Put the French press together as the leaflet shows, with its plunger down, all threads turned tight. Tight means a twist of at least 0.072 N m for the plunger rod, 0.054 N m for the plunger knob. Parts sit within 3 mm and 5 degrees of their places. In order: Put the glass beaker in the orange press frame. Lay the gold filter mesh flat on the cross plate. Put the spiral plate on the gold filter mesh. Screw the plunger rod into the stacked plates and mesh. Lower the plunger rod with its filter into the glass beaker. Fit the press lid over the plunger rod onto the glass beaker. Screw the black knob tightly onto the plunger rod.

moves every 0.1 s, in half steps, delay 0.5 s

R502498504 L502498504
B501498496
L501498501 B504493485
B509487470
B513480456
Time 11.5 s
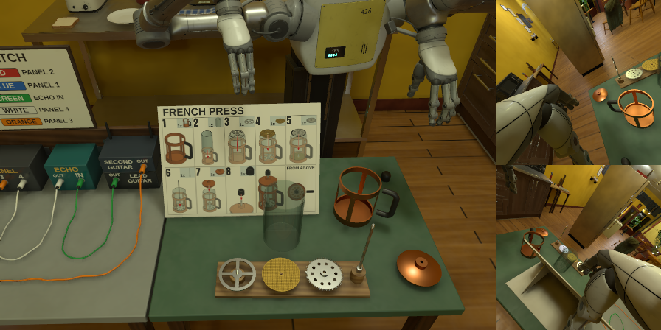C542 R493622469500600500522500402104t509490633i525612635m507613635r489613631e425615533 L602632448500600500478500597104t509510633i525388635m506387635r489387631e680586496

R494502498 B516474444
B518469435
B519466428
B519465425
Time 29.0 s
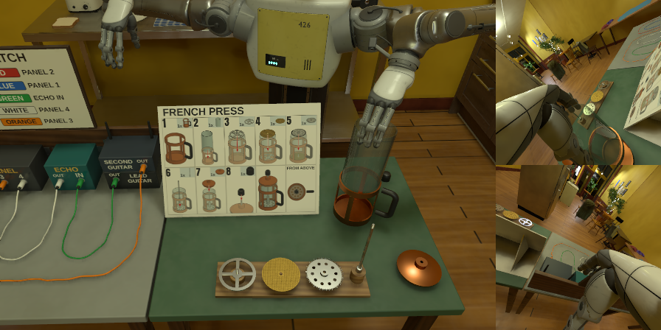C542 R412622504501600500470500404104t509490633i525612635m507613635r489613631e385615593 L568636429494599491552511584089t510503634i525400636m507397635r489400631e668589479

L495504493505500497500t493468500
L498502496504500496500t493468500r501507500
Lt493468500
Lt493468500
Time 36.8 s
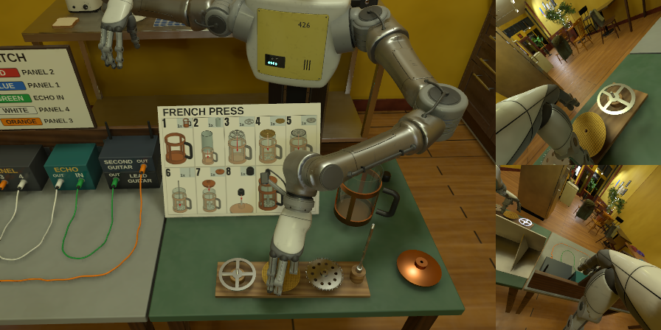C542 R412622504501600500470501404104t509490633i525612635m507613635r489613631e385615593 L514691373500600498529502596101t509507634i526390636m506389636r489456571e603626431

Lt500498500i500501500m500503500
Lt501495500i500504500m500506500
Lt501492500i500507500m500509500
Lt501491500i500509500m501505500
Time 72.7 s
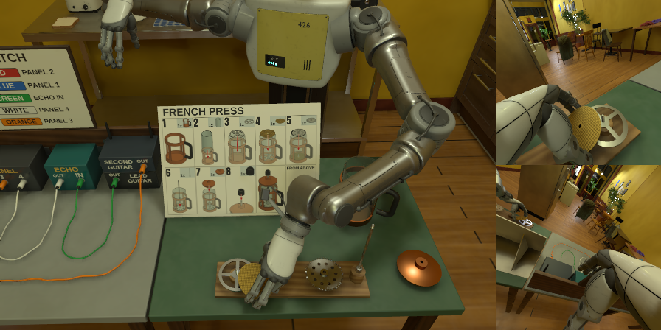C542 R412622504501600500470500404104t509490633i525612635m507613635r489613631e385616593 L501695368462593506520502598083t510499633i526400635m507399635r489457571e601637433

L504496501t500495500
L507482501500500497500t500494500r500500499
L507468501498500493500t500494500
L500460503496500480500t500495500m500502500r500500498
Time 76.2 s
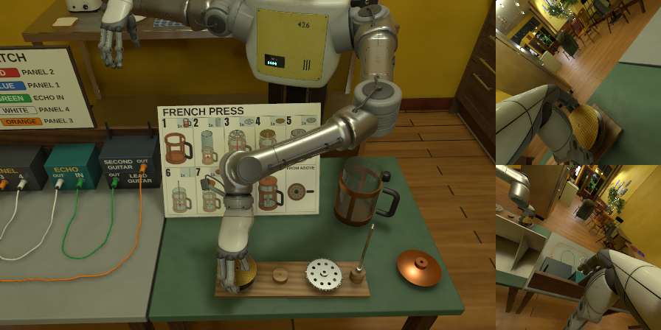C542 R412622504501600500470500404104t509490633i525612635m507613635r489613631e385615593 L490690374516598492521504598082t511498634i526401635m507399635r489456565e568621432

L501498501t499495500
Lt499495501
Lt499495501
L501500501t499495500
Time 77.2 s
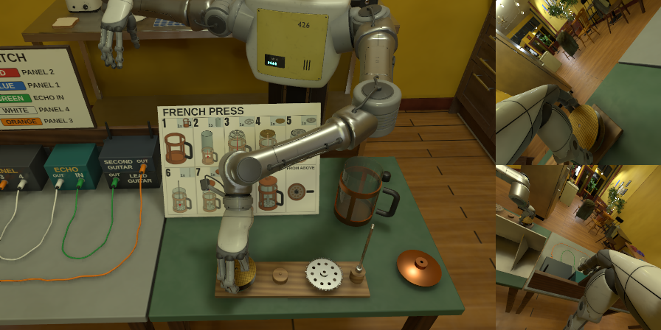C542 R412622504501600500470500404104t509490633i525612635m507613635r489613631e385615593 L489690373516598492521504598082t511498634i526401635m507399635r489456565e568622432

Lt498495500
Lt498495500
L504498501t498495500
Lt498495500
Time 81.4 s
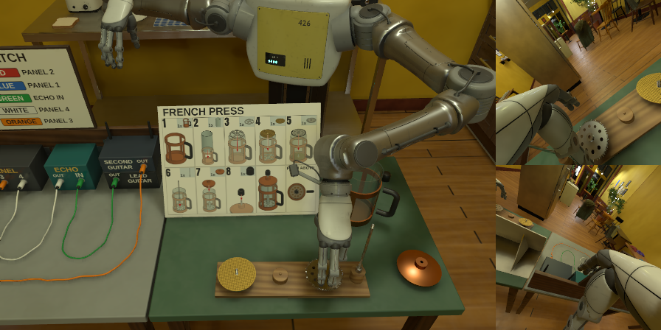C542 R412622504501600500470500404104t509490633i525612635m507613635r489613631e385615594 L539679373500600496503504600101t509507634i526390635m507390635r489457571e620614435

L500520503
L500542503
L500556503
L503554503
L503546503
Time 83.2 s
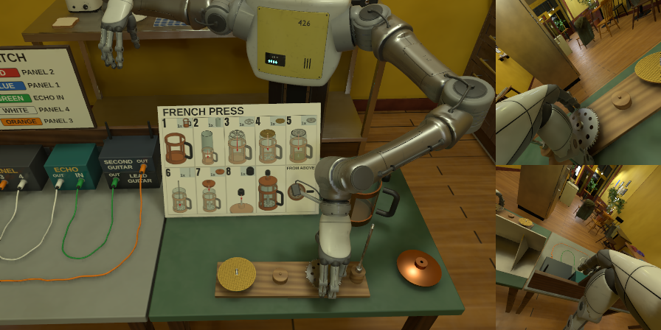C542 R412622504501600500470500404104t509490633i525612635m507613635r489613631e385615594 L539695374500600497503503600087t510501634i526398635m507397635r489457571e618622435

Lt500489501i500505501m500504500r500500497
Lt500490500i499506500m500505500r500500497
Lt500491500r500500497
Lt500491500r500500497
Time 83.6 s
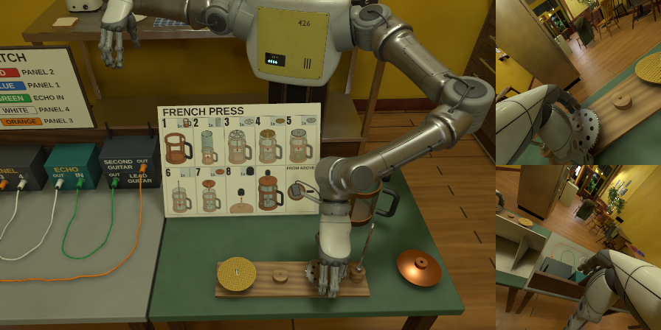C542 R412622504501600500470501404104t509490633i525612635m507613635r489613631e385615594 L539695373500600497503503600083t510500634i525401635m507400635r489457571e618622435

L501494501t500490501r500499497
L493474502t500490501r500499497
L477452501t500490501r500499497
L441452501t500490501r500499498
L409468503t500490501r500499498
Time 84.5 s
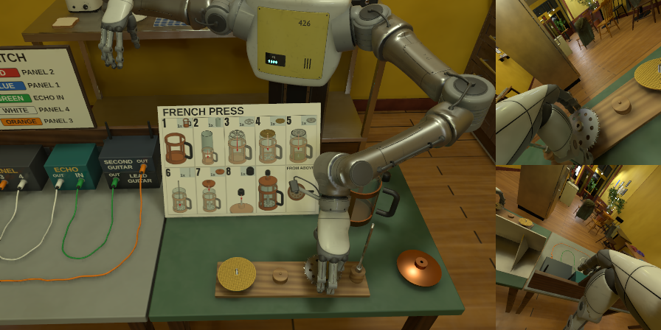C542 R412622504501600500470501404104t509490633i525612635m507613635r489613631e385615594 L537690373499600497503503600082t511498634i525401635m507400635r489455562e617620434

L412492502t500490501
L424494502t500490501
L441496501t500490500
L456498501t500490500
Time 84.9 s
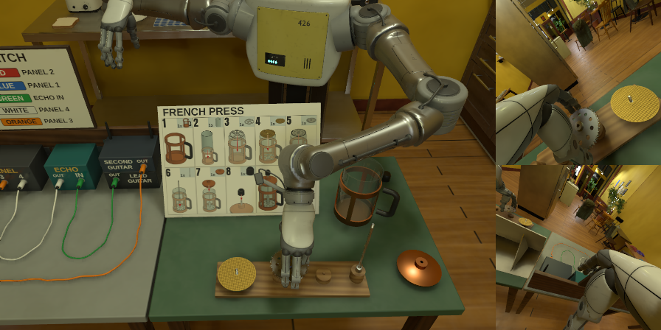C542 R412622504501600500470501404104t509490633i525612635m507613635r489613631e385615594 L513685373500600497503503600082t511498634i525401635m507400635r489453560e593619430

L477496501t499490500
L492496501t499490501
Lt499490501
Lt499490501
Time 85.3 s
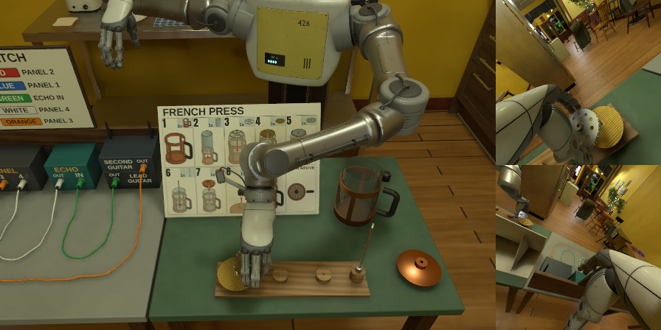C542 R412622504500600500470500404104t509490633i525612635m507613635r489613631e385615594 L494684373500600497503503600082t511498634i526401636m507400635r489453561e576619430

L503498503t499490500
Lt499490500
Lt499490500
Lt499490501
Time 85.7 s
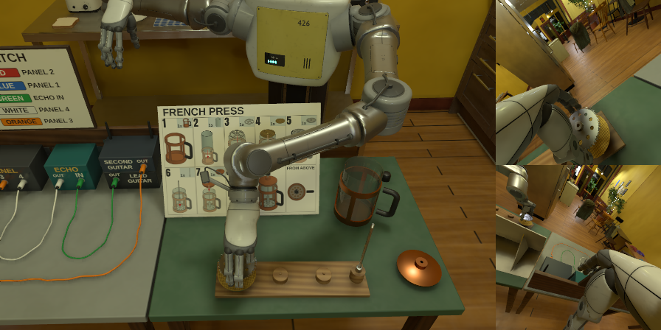C542 R412622504501600500470500404104t509490633i525612635m507613635r489613631e385615594 L489684373500600497503503600082t511498634i526401636m507400635r489453561e572620431

L503500503t499490501
L503514503t499489501i499506500
L503528500t499489500
L503528500t499489500m500505500
L501520501t499489500
L503510503t499489501
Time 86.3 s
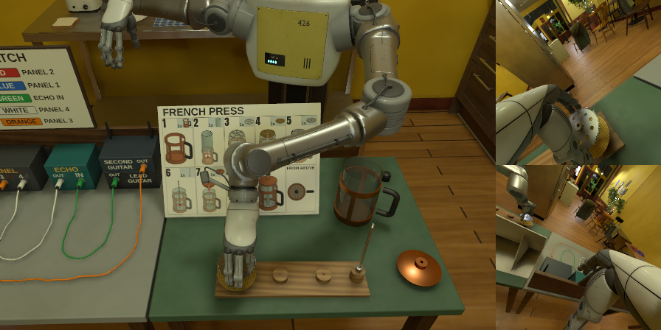C542 R412622504501600500470500404104t509490633i525612635m507613635r489613631e385615594 L489684373500600497503503600082t511498634i526401636m507400635r489453561e572620431

Lt499489501
Lt499489501
Lt499489500
Lt499489500
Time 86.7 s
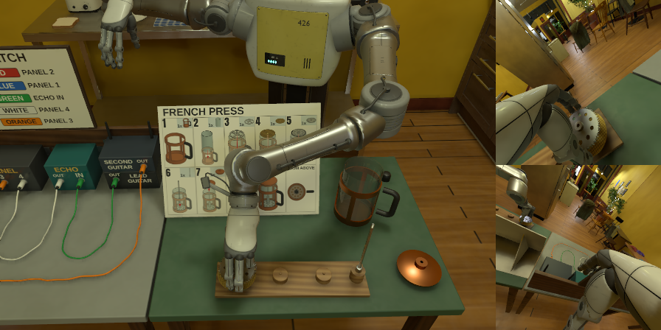C542 R412622504501600500470500404104t509490633i525612635m507613635r489613631e385615594 L489689373500600497503503600082t511498634i526401635m507400635r489453561e572622431

L501504501t499489500
L501510501t499489501
Lt499489501
L503498503t499489501
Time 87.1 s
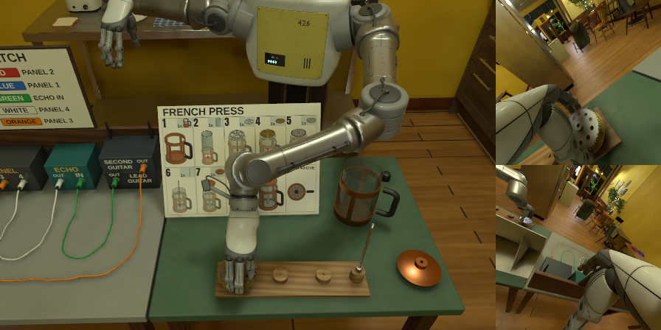C542 R412622504501600500470500404104t509490633i525612635m507613635r489613631e385615594 L489690373500600497503503600082t511498634i526401635m507400635r489453561e572623431

L503496503t499489500
L503500503t499491500i500504500m500503500
Lt500497500i500501500m500501500
Lt500501500i500499500m500499500
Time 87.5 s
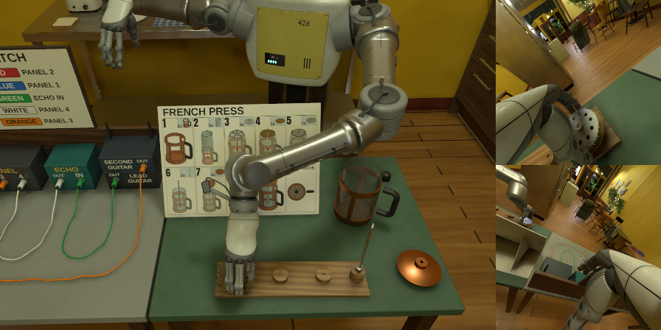C542 R412622504501600500470500404104t509490633i525612635m507613635r489613631e385615594 L489692373500600497503503600082t511499634i526401635m507400635r489453561e571624432

hold
Lt500501500i500499500m500499500
Lt500501500i500499500m500499500
Lt500503500i500497500m500497500
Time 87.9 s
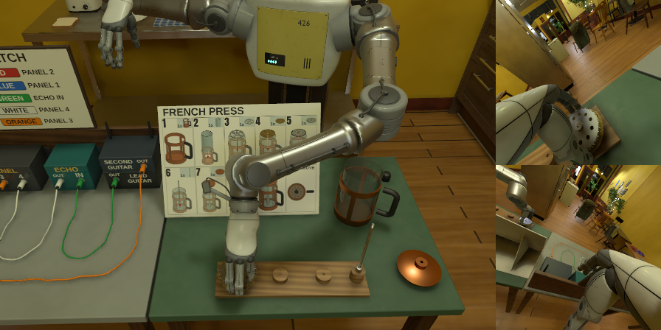C542 R412622504501600500470500404104t509490633i525612635m507613635r489613631e385615594 L489692373500600497503503600082t511498634i526401635m507400635r489453561e571624432

Lt499505500i500494500m500494500r500502503
Lt499503500r500503507
Lr500503507
L501494501r500501506
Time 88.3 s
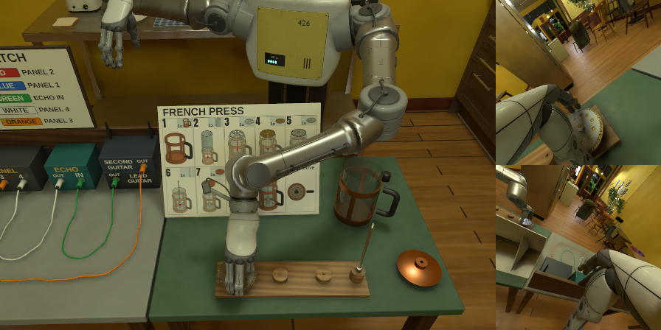C542 R412622504501600500470500404104t509490633i525612635m507613635r489613631e385615594 L489692373500600497503503600085t510500634i526399635m507399635r489453561e571624432

L501480501r500500504e497498500
L503468503r500500503e499490499
L504474501e496494499
Lt500501500r500500501
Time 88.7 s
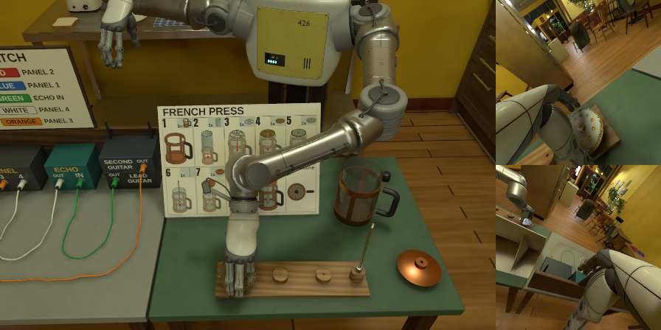C542 R412622504501600500470500404104t509490633i525612635m507613635r489613631e385615594 L489692373500600497503503600095t510505634i526393635m507393635r489456566e571624432

hold
L501498501
hold
Li498499500m499507500
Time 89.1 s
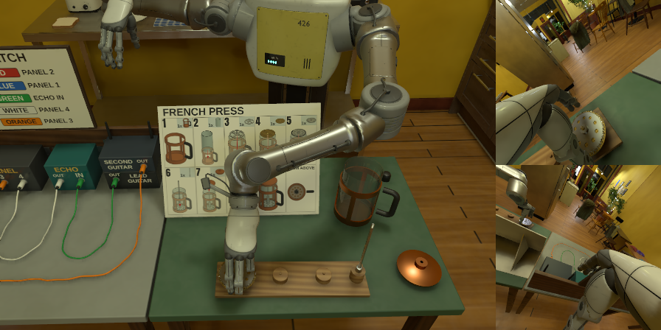C542 R412622504501600500470501404104t509490633i525612635m507613635r489613631e385615594 L489688373500600497503503600095t510504634i526393635m507393635r489457571e572623431

Lt500502500i496497500m498530492
Lt500503500i493496500m499553470
Lt499504499i492496499m500549453
Lm503528456
Lm501509478
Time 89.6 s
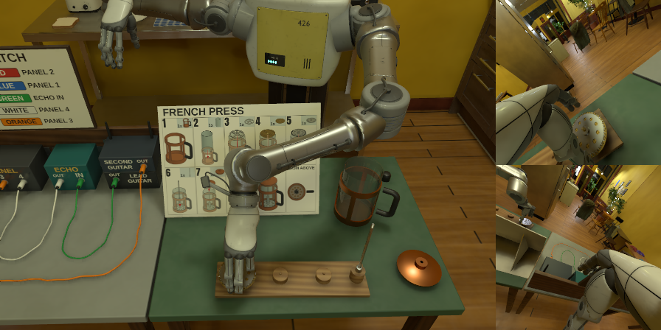C542 R412622504501600500470501404104t509490633i525612635m507613635r489613631e385615594 L489687373500600497503503600096t509505634i526393635m507393635r489456571e572622431

Lm500502492
Lm500500496
L506496502t501495501i500502501
L524484503500496500500t501492501i500505501
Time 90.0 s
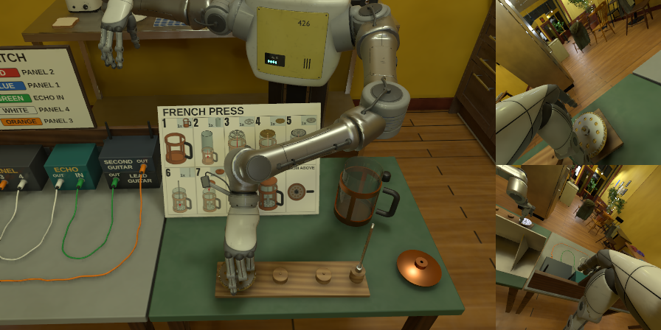C542 R412622504501600500470500404104t509490633i525612635m507613635r489613631e385615594 L489687373500600497503503600074t509509633i518388634m506449598r489456571e572622431

L548470503500490500500t502489501i500508501
L571456501500486500500t502489500i500509500
L584448502500482500500t502489499i500506499
L589444502500482500500t502490495
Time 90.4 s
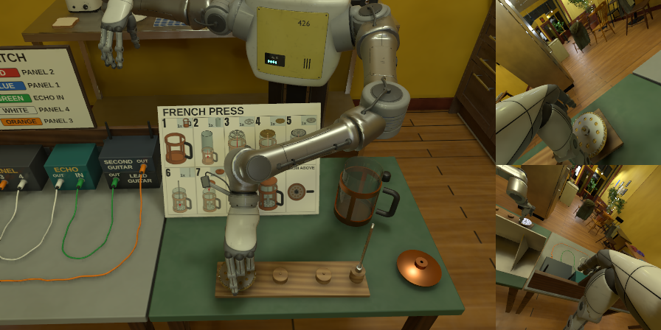C542 R412622504501600500470500404104t509490633i525612635m507613635r489613631e385615594 L489687373500600497503503600072t509509633i516388634m506453581r489456571e572622431

L589444502501482499500t502490492i500504499
L591442503501480499500t503490489i500507496
L592442502501480499500t502490492i500510493
L592442502501480499500t502490496i500510490e560474508
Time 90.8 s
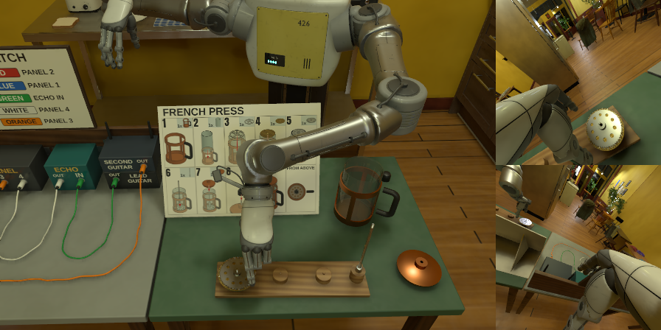C542 R412622504501600500470500404104t509490633i525612635m507613635r489613631e385615594 L502680373500600496494504600052t511495634i516401636m506453581r489456571e584617430

L592442502500480500500t501493499i500509491
L591442503501480501500i501509495
L589442502503482500500i501510498
L587444502501482499500t500499500i501511500
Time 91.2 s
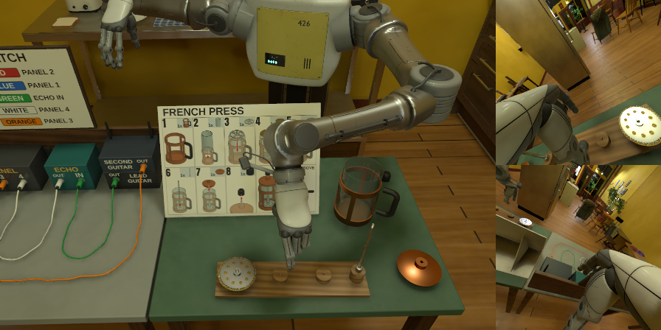C542 R412622504501600500470501404104t509490633i525612635m507613635r489613631e385615594 L518670374500600496482504598036t514483624i516408634m506453581r489456571e595611430

L581448502501482499500t500498500i500505500
L571456501501484499500t501496500i501505500
L562462502500488500500i501504500
L550470501500490500500t501496500
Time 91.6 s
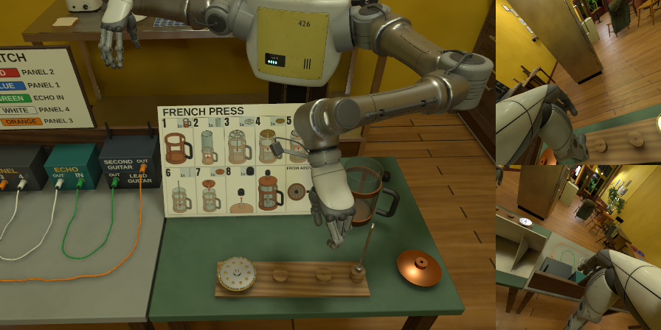C542 R412622504501600500470500404104t509490633i525612635m507613635r489613631e385615594 L539657374500600496467503594021t516475622i517422624m506453581r489456571e612603433

L537476503501492499500t500499500i500501500
L521486503t500497500i500503499m500500499r500500499
L510492501500498500500t500499500i499500500m501500500r500500501
Li500501500m500501500r500500501
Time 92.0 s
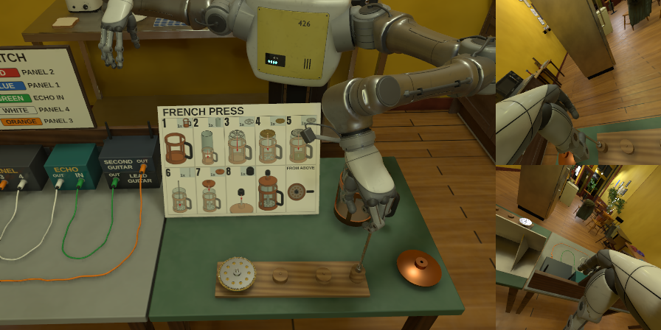C542 R412622504501600500470500404104t509490633i525612635m507613635r489613631e385615594 L553648374501600497457503590016t516472622i518428624m506453580r489456571e620599436

L504498501t500497499i500504499m500500499r500500499
Lt500499500i500500499m499500500r500500499
Lt500499500i500499500r501500500
Lm500500501r500500501
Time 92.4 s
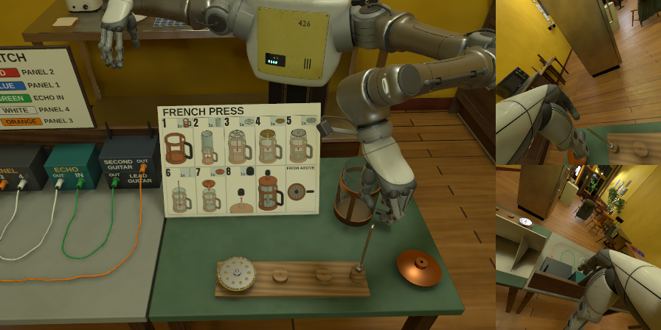C542 R412622504501600500470500404104t509490633i525612635m507613635r489613631e385615594 L559644374502600497453503588010t516469622i518432623m507453580r489456571e625596439

hold
L501502501
L499516499
L498532496
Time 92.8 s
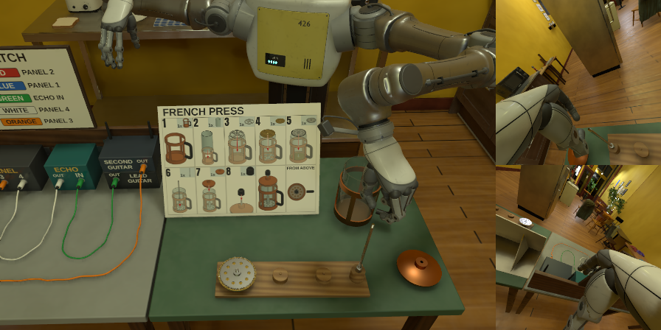C542 R412622504501600500470500404104t509490633i525612635m507613635r489613631e385615594 L560644374501600497453503588009t517468622i518432623m506453580r490456571e625596439

L500542497
L501542499
L501538501
L501528501
L501514501
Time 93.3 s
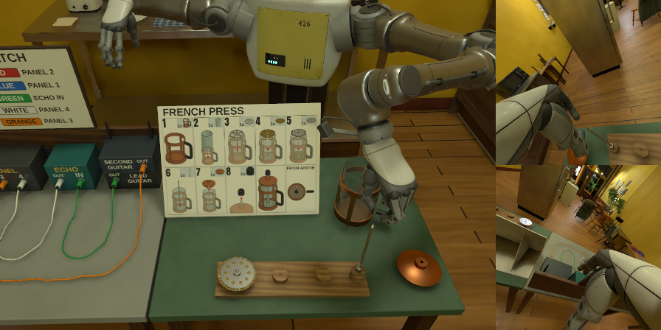C542 R412622504501600500470500404104t509490633i525612635m507613635r489613631e385615594 L559646374502600497453503588009t517468622i518431624m507453580r489456571e624598438

hold
L503498503
Lt500497500i500503500
Lt500496500i500505500
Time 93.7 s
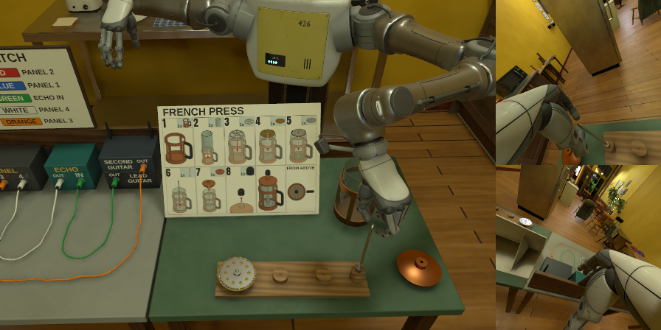C542 R412622504501600500470501404104t509490633i525612635m507613635r489613631e385615594 L559654373502600497453503588009t517468622i518431624m507453580r489456571e624601438

hold
Lt501496500i501505500
Lt501496500i501505500
Lt501496500i501505500
Lt500496500i500505500
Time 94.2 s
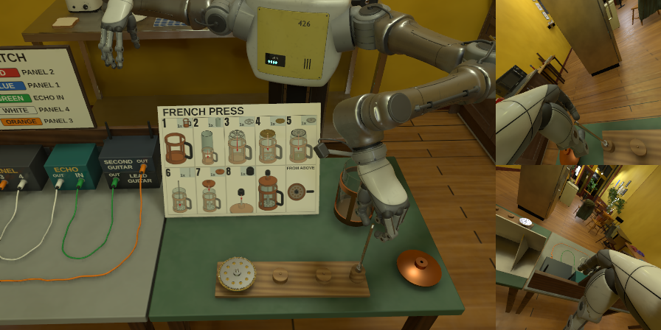C542 R412622504501600500470500404104t509490633i525612635m507613635r489613631e385615594 L559656373502600497453503588007t517466622i518432624m507453580r489456571e624602438

Lt501496501i500505500
Lt499500500i500501499
Lt501491496i502510494m500500499r500500498
Lt502481491i504518488m500500497r500500497
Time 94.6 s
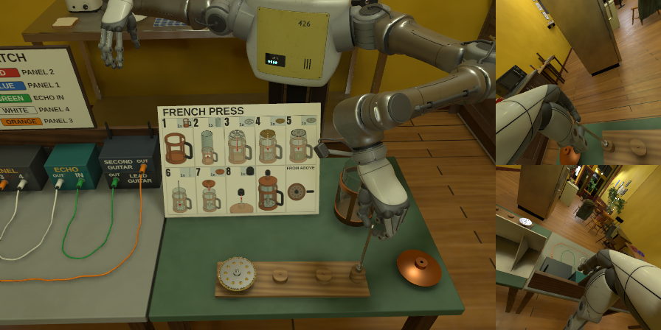C542 R412622504501600500470500404104t509490633i525612635m507613635r489613631e385615594 L559656373502600497453503588001t518462622i519437624m507453580r489456571e624602438

Lt503474487i505524484m500500496r500500497
Lt503476488i505522485r500500497
Lt503475488i505523485m500500497r500500497
Lt503475488m500500497r500500497
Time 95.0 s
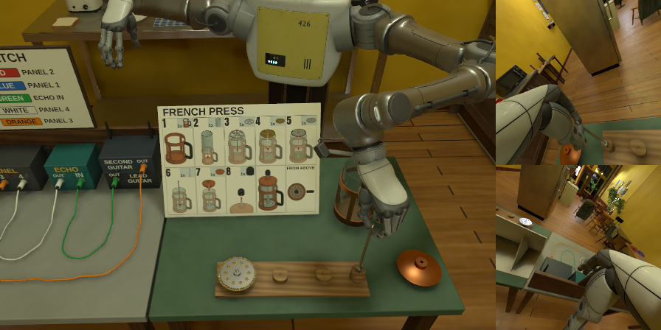C542 R412622504501600500470500404104t509490633i525612635m507613635r489613631e385615594 L559656373501600497453503588000t518460623i519441624m507453580r489456571e624602438

L501498501t503475487m500500497r500500497
Lt503475487m500500497r500499497
L501488501t503475487m500500497r500499497
L501470501t503475487m500500497r500499497
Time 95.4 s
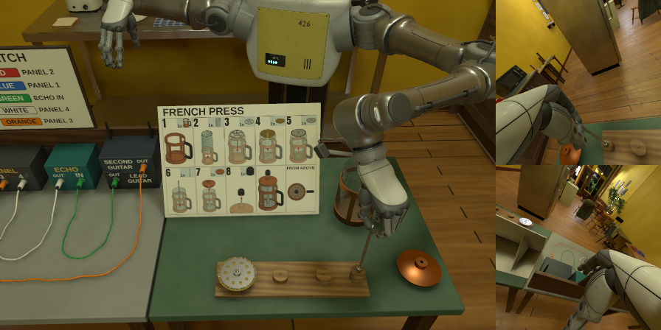C542 R412622504501600500470501404104t509490633i525612635m507613635r489613631e385615594 L559656373502600497453503588000t518458622i520443623m507453576r489456568e624602438

L493452502t503475487m500500497
L480444501t503475487m500499497r500499498
L455452503500500497500t503475487
L426474502t503475487m500499499r500498499
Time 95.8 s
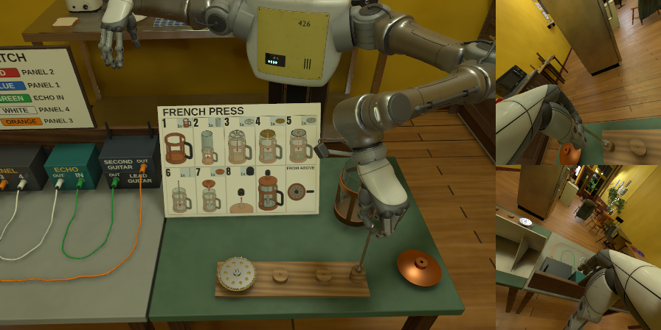C542 R412622504501600500470500404104t509490633i525612635m507613635r489613631e385615594 L559656373502600497453503588000t518458622i520443623m507453572r489456564e624601438

L406492500t503475487
L401498500501500499500t503475487
L404498503t503475487m500499500
L404496503500500497500t503475487
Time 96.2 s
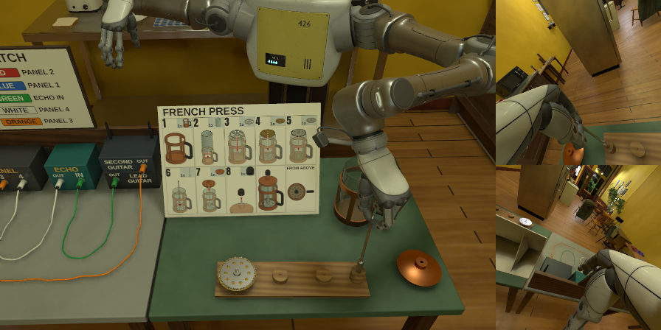C542 R412622504500600500470500404104t509490633i525612635m507613635r489613631e385615594 L557648373501600497453503588000t518458622i520443623m507453569r489455561e622598437

L405496501t503475487
L404496503t503475487
L407496503500500500500t503475487
L414496501501500499500t503475487
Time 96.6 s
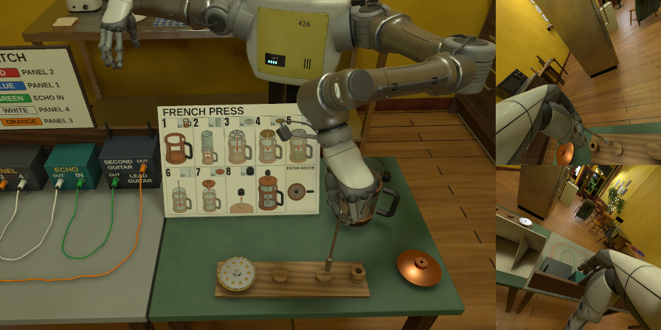C542 R412622504500600500470501404104t509490633i525612635m507613635r489613631e385615594 L536645373503600498453503588000t518458622i520443623m507452568r489453560e601596432

L422496500t503475487
L431496503t503475487
L442498502497500500500t503475487
L451498502499500499500t503475487
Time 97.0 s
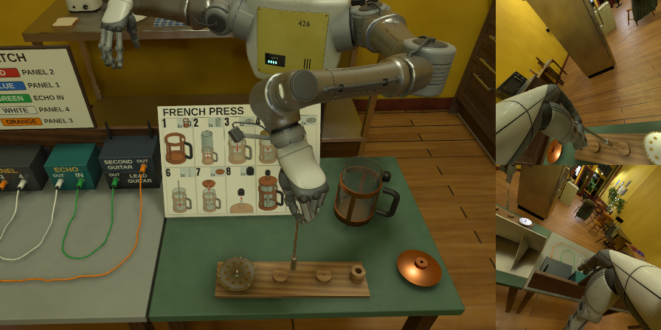C542 R412622504500600500470500404104t509490633i525612635m507613635r489613631e385615594 L518645373505600499453503588000t518458622i520443623m507451568r489453560e585596431

L460498502t503475487
L470496503t503475487
L483496501t503475487
L493498502t503475487
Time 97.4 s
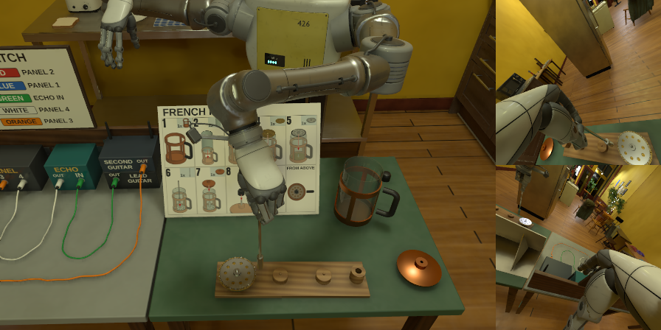C542 R412622504501600500470501404104t509490633i525612635m507613635r489613631e385615594 L501644373506600500453503588000t518458622i520443623m507451568r489453560e565596434

L499498501t503475487i505522485
Lt503475487
Lt503475487
Lt503475487
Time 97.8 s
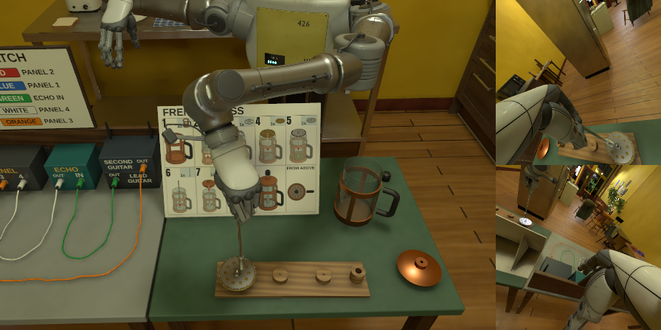C542 R412622504501600500470501404104t509490633i525612635m507613635r489613631e385615594 L491644373507600500453503588000t518458622i520443623m507451568r489453560e552596438

Lt502475486
Lt502475486
Lt502475486
Lt502475487
